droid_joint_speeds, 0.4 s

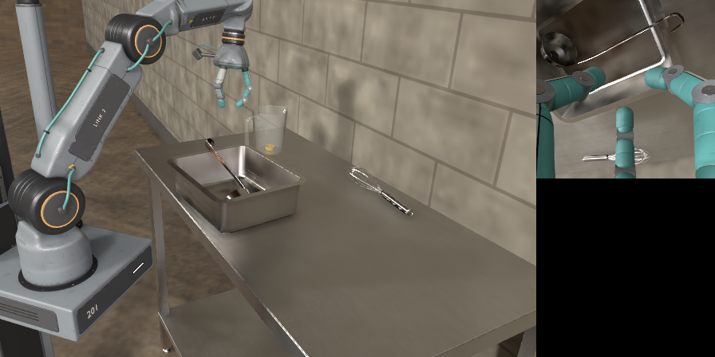R joints -67 33 52 -50 131 -66, 266 471 256, -4 -17 -98, 9 98 -17, 41, tips 0 -29 147, 24 14 147, -25 14 146. Torso joints 472. Camera 794 -723 604, -30 87 -40, 94 33 2

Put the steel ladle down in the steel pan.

done
